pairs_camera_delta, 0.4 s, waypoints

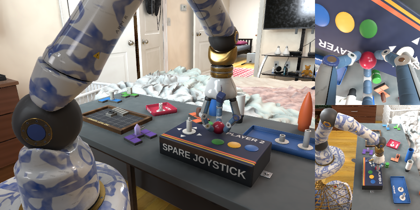R 180 62 703, 4 95 32, -72 -20 66, 32, tips 0 -23 146, 21 12 146, -21 12 146. Base. Camera 367, -4 -95 -31

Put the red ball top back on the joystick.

position x=-4 y=-36 z=-12 rotation rx=+0.0 ry=-0.6 rz=-0.2 grip=-15 thumb thumb_x=+0 thumb_y=+11 thumb_z=-5 index index_x=-15 index_y=-9 index_z=-7 middle middle_x=+15 middle_y=-8 middle_z=-6 | base forward=+0 left=+0 turn_left=+0.0
